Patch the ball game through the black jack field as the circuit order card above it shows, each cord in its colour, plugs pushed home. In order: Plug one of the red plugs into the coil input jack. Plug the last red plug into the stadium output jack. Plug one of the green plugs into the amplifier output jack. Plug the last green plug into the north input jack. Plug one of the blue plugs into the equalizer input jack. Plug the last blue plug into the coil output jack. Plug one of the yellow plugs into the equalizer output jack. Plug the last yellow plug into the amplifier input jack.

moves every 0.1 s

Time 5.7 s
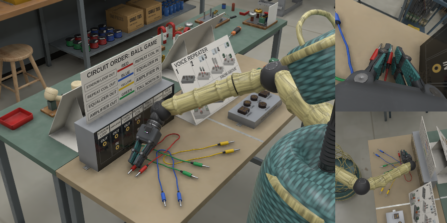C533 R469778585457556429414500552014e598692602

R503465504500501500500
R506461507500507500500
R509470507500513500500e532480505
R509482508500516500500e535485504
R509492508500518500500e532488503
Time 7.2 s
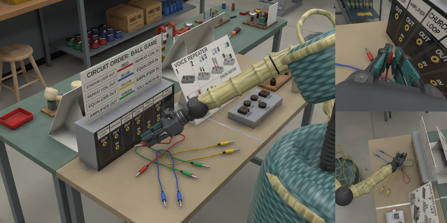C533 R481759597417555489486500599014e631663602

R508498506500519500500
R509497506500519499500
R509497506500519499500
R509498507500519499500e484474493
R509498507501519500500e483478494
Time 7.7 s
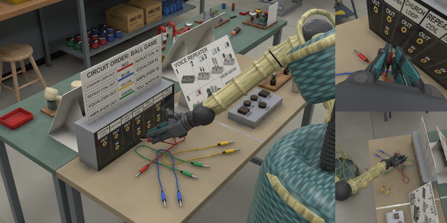C533 R487758600418555518522501598014e627650599

R509498507501519500500e482481494
R509498506500519499500e484485495
R508498506500519499500e481489495
R506503508500519500500e478494497
R503510509500518500500e476502499
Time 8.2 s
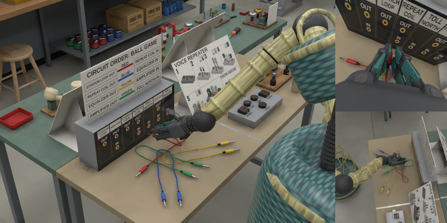C533 R491757604428555543552500586014e618644597

R496518510501511500500
R489522510501504500500
R487515509500501500500
R490505507
R492500504
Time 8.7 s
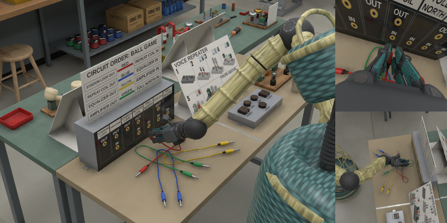C533 R488765610435555553563500577014e609649598

R495499502
R497500502
hold
hold
hold
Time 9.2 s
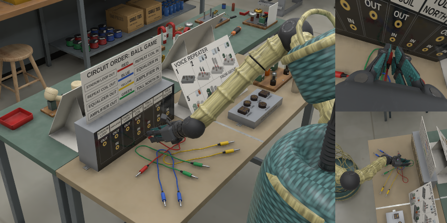C533 R486765611435555553563500577014e608650598

R496499501
R493499504499500499500
R491500505
R491500505499501499500
R492500505
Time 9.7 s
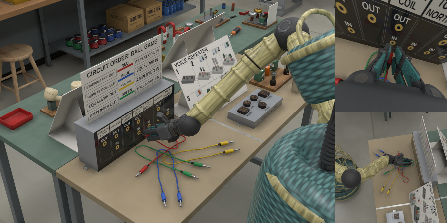C533 R482765614436556553564501577014e605649597

R493499505500500499500
R494499505
R495499504
R496500503
R496500503
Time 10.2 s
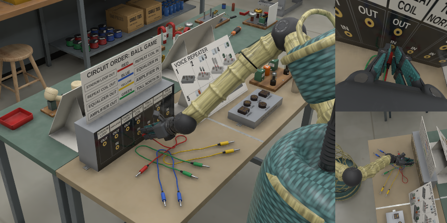C533 R480765616437557553564500577014e602649597

R497500502
Re496497498
hold
hold
hold
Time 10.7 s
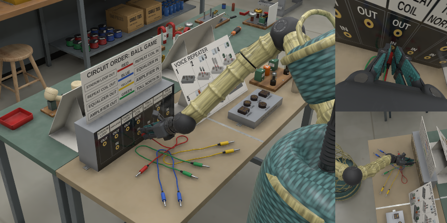C533 R479765616437557553564500577014e601648596

R497500502504500504500
R494500504507500508500
R493499506508500511500
R492498508508500510500
R490498508506500507500
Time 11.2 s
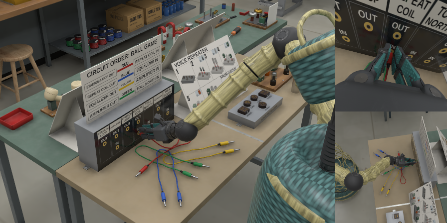C533 R477765618430543557564500577014e605659600

R487498510
R489498509
R492498507
hold
hold
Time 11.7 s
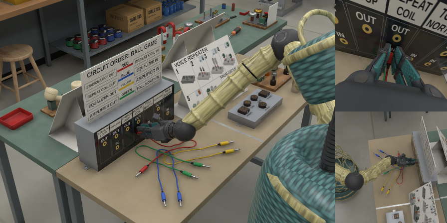C533 R475766619430542558564500577014e603660600

hold
R495498505
R497498503
R499498501
R501498499
hold
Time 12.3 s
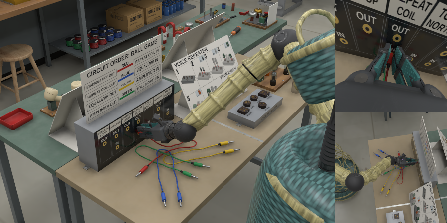C533 R475766619430541558564500577014e604661600

hold
R501498499500500500536
hold
hold
R500500499
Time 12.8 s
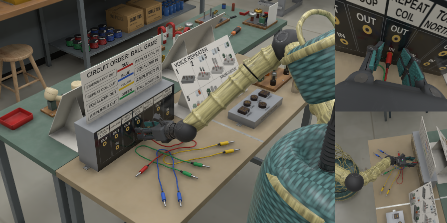C533 R476765619430541558564500577047e605661600

hold
hold
hold
R506484494
R512468489e517475497
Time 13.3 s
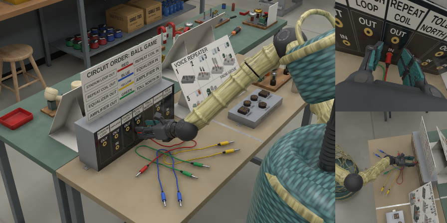C533 R478761618430540558564500577050e606659600

R515459485500497500500e523468495
R514462482500492499500e529470495
R508477484499487499500e529481497
R502493487499483498500e527498501
R499501488499481498500e525507503
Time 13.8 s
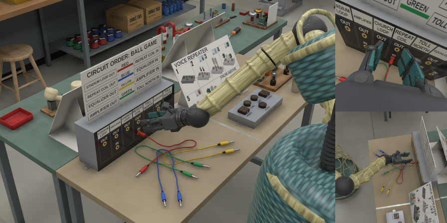C533 R482748609420542542546500589050e620648599

R498502488499481498500e522508503
R498502487499480498500e523513504
R498502487499480498500e521516504
R499503489499480498500
R499502488499480498500
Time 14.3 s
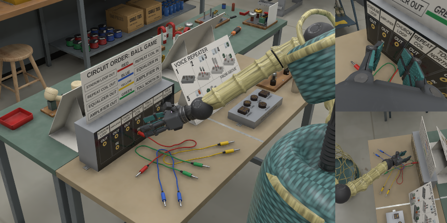C533 R481749603412546511512500599050e631655600

R500502488500480498500
R499502488500480498500
R499502488500480498500
R500502488500481498500
R500502488500480498500
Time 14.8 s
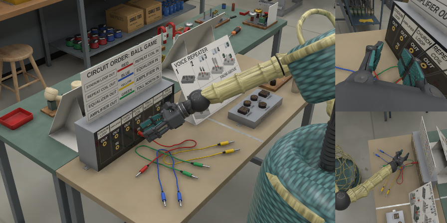C533 R481750597415549483480500598050e638670603

R500502488500480498500
R499502488501480498500
R499502488501481498500
R499502488501481498500e487515502
R499502488501481498500
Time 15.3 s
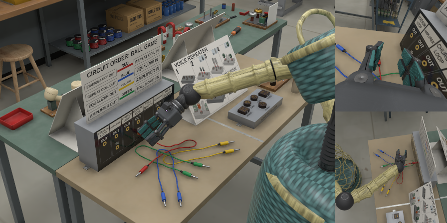C533 R481751590430553452443500582050e634679604

R499502488501481498500
R499503488501481499500
R498508486501481499500
R498514487502484499500
R496521490501490499500
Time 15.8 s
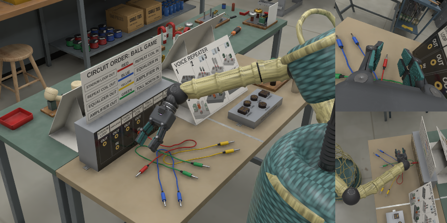C533 R480756584450556434420499560050e622683604

R496525493e487515500
R498520497e494512500
R500511499e498507500
R500504499e499502500
Re500500500
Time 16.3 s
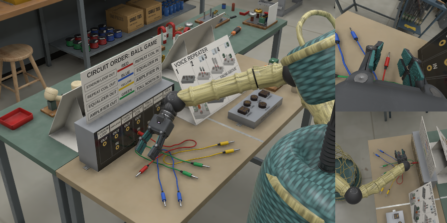C533 R479764582451556433419500559050e618688604

R499499500
hold
hold
hold
R497510496500501500486
R495521494500502500500
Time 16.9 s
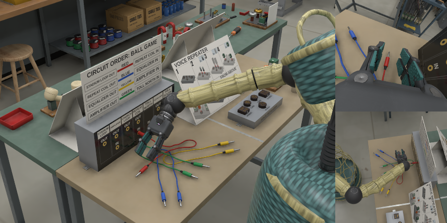C533 R479767582451556433420500560036e618688604

R495525494500502500500e497514499
R497522497500502500500e498514499
R499518498e499511499
R500514499
R499508500
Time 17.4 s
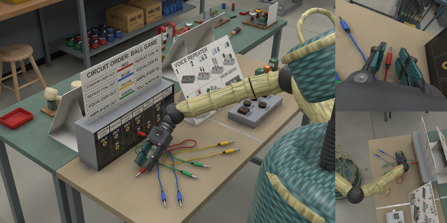C533 R478777580449556434421500561036e616695604

R499505500
hold
hold
hold
R500500500500500500464
hold
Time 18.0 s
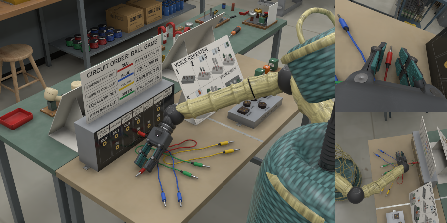C533 R477778580449556434421500561035e615696604

hold
hold
hold
hold
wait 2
R502483501
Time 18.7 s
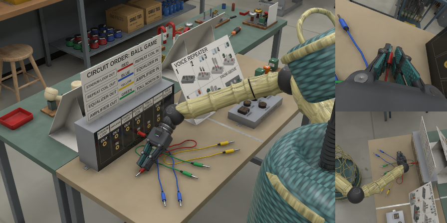C533 R478777580449556434421500561014e615696604

R503467503501501500500
R501461502501506500500e515478502
R498465499499511500500
R495476497499515500500
R493486496499517501500
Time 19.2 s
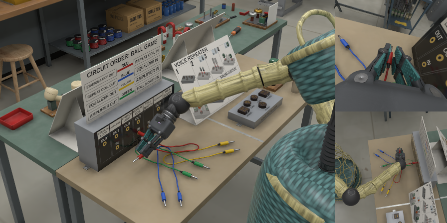C533 R476760581438556445434500575014e623684604

R492491494499518501500
R492492495499518501500
R492492495500518501500
R492492494500518501500
R492492493500518501500
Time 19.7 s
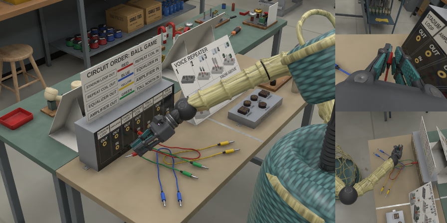C533 R472757578423554466459500591014e625673604

R492492494500518501500
R492492494500518500500
R493492494500518500500
R493492494500518500500e463449483
R492492495500519501500
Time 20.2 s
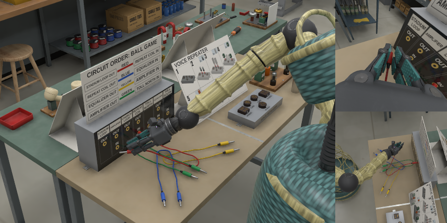C533 R468752575415552496495501600014e612650598

R492492495501519501500
R492492494501518500500
R492492494500519500500
R492492494500519500500e458470475
R492492494501518500500e458474474
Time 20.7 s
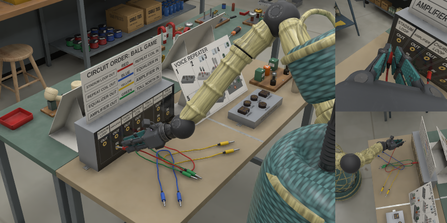C533 R464747573417550525530501595014e592631587

R492493493501518500500e459478474
R492493493501519501500e461483475
R492493494501519501500e462487475
R490501496500517500500e462495478
R487509498500515500500e463505483
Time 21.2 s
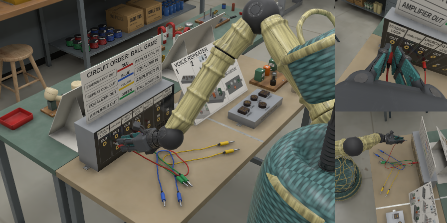C533 R460745571430549551559500581014e572623575

R486516503500509500500
R486519506
R488512508
R491505506500500500500
R493500504
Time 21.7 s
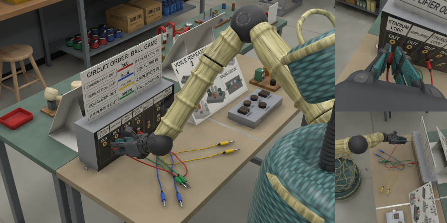C533 R454751575433549555564500577014e563630573

R495499502
R497499502
hold
hold
R500500499
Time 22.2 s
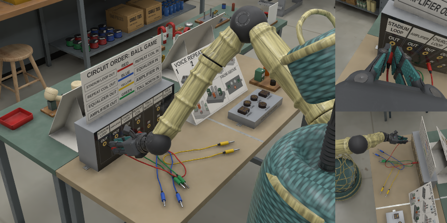C533 R453751575433549555564500577014e563630573

hold
hold
hold
R500501500
hold
R500500500
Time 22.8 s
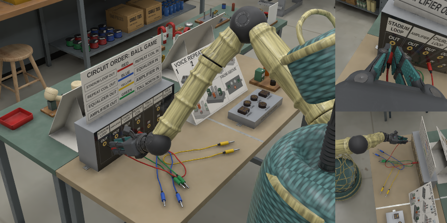C533 R453752575433549555564500577014e563630574

hold
hold
R497499502501501501500
R494500504
R493500504
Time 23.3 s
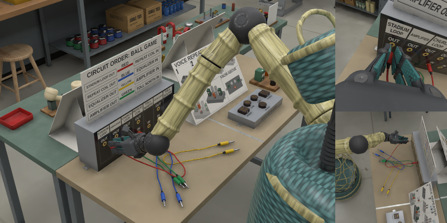C533 R451752576433548556564500577014e562631573

R494499504e496499497
R495499504
R496499503
R497500502
hold
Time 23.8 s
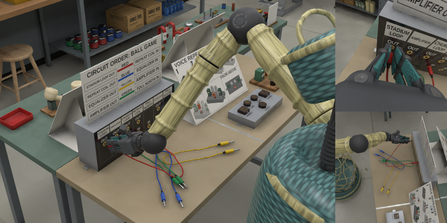C533 R449752578433548556564500577014e561631573

hold
hold
hold
R497499502502500502500
R493499505503500504500
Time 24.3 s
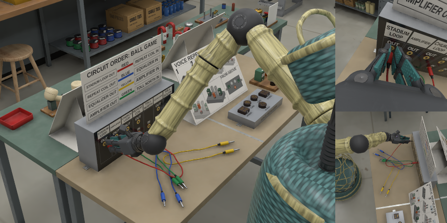C533 R449752579432546557564500577014e560632573

R491499507504500505500
R490499508504500504500
R489499508
R488498509
R488498509501500502500
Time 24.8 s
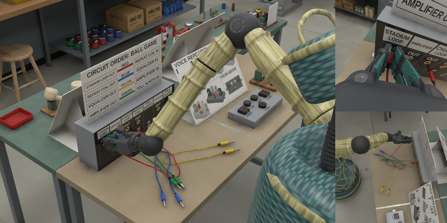C533 R445752582431543558564500577014e559636574

R491498507
hold
hold
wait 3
R497498502
R501498499
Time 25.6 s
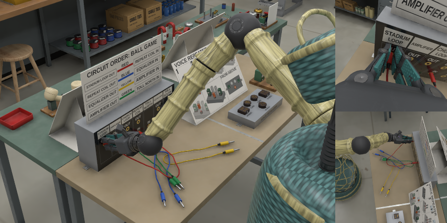C533 R445752582431542558564500577014e559636574

R501498498
hold
hold
R501498498500500500536
hold
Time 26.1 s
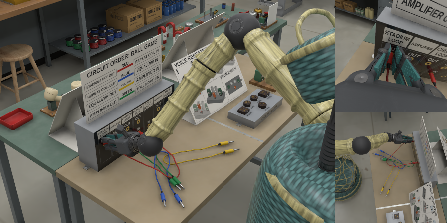C533 R445752582430541559564500576020e559636575

R501498499
Re498498498
hold
hold
hold
hold
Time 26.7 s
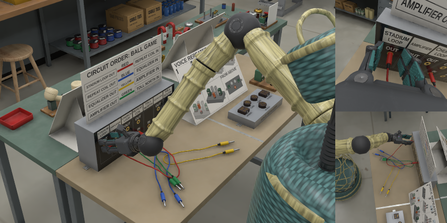C533 R445751582430541559564500576050e559636574

R508486492
R517473486500498500500
R521472485500493500500
R521481488500487499500e534481508
R516492493499483498500e537491514
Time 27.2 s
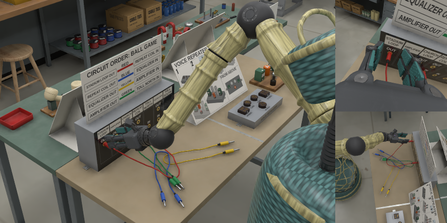C533 R453741576425541551556500583050e570626575

R512500497499481498500e539502520
R512502498499480498500e540508522
R513503498499480498500e541512523
R512503498499480498500e543517524
R511503498499480499500e544522524
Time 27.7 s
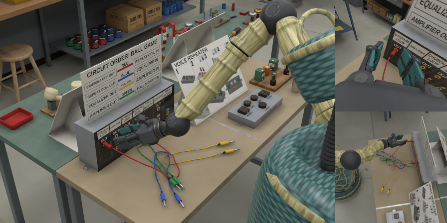C533 R459742574413545522524500597050e591630586

R512503498499480499500
R513503497500480498500
R513503498500480498500
R512503498500480498500
R512503498500480498500
